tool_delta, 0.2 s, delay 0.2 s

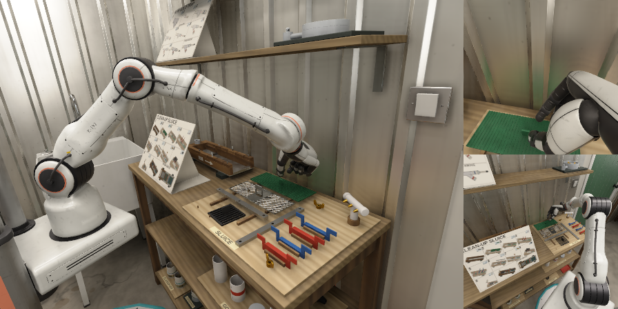R 175 388 892, -26 84 47, 87 0 50, 9, tips 22 45 177, 22 87 178, 9 62 106, -14 57 94, -31 56 85. Base. Camera 483, -2 33 94, 100 7 0

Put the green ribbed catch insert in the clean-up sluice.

R491499513500500500501t500500500i500501500m500500500r500500500l501500500 B500500500
